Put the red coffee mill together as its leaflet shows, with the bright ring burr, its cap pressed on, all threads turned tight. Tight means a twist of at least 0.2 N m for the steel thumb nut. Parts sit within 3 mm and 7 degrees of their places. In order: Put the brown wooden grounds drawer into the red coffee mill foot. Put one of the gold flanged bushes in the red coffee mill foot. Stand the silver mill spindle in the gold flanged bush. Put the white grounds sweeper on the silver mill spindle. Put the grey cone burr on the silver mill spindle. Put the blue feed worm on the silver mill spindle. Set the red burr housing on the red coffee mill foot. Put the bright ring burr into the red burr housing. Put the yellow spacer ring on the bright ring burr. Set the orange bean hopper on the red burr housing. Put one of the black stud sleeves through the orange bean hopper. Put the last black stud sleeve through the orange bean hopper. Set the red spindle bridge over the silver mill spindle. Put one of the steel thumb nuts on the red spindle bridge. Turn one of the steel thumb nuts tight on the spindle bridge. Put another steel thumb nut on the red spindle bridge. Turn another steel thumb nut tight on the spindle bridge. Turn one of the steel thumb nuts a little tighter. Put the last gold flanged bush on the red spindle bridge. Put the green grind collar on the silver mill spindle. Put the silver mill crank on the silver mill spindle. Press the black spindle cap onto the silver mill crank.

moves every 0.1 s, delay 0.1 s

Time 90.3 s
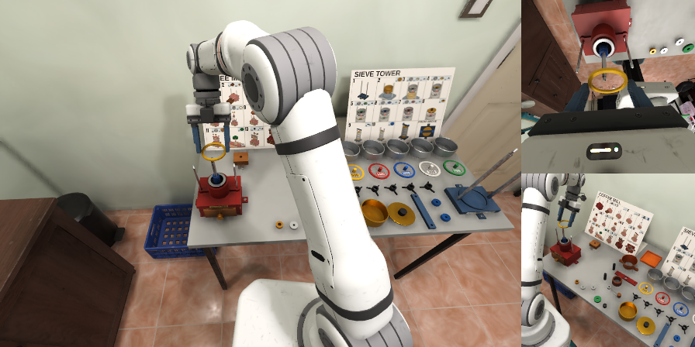C550 R467614369502588452600501506069e509534321

hold
R499504497
R498509494
R497513492
R497515492
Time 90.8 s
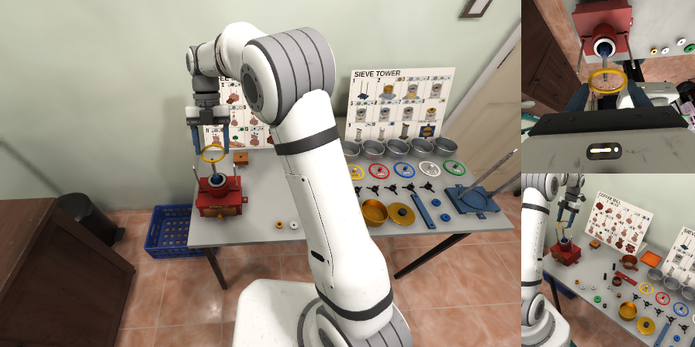C550 R467618367502588452600501506069e508534321

R499521494
R500528498
R500537500
R500542501
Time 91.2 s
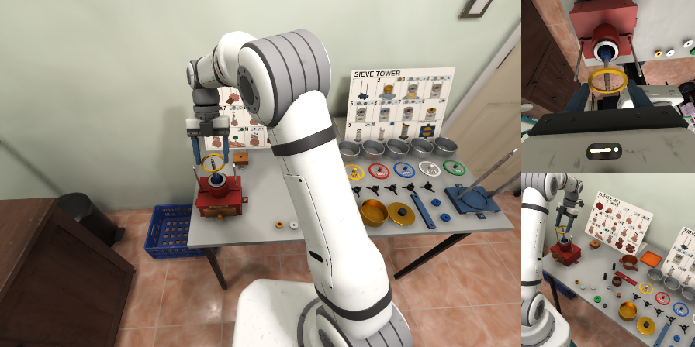C550 R466626366502588452600501506069e506536323

R500538500
R500530500
R500520500
R500513499
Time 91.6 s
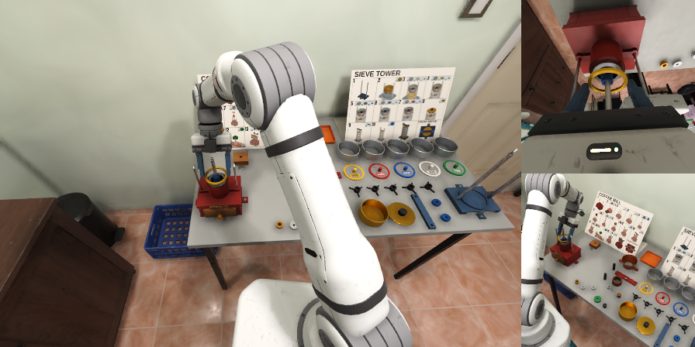C550 R466641366502588452600501506069e504541327

R500509500
R500508500
R500506500
hold
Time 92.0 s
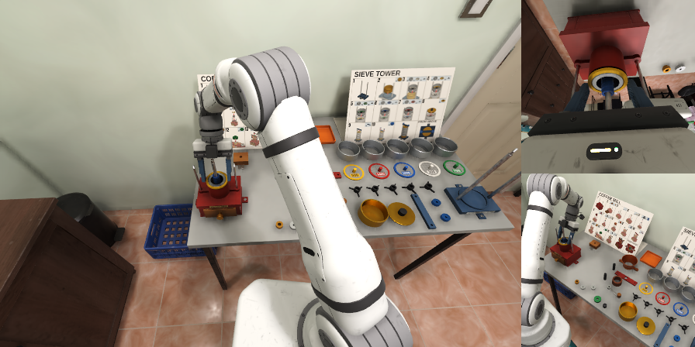C550 R466645366502588452600501506069e503542328

hold
R500501500500499500510
hold
hold
